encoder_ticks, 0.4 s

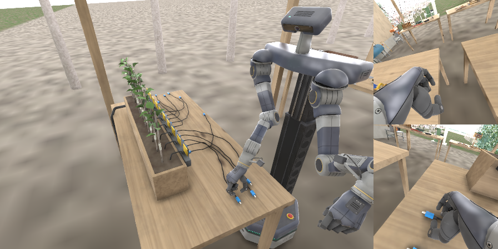R joints -71 43 48 53 -42 -44 51, 506 228 29, 2 39 -92, 100 -7 0, 15, tips 17 26 106, 17 68 108, 7 43 74, -10 40 66, -21 39 59. L joints 63 44 -4 85 38 -102 -16, 424 540 222, 10 -28 -96, -94 -34 0, 15, tips 17 -26 107, 17 -68 107, 6 -44 74, -10 -40 66, -22 -39 60. Torso joints 687. Base. Camera 948 721 854, -31 -78 -55, -92 39 -5
1242,2542,2599,2650,1575,1544,2625,15,17,26,106,17,68,108,7,43,74,-10,40,66,-21,39,59,2762,2544,1998,3010,2482,893,1861,15,17,-26,107,17,-68,107,6,-44,74,-10,-40,66,-22,-39,60,687,0,0,2048

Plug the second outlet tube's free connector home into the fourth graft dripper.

1286,2562,2581,2533,1516,1614,2697,15,17,26,106,17,69,108,7,43,74,-10,40,66,-21,39,59,2762,2544,1998,3011,2483,892,1862,15,17,-25,107,17,-68,107,6,-44,74,-10,-40,65,-21,-39,59,687,0,0,2048
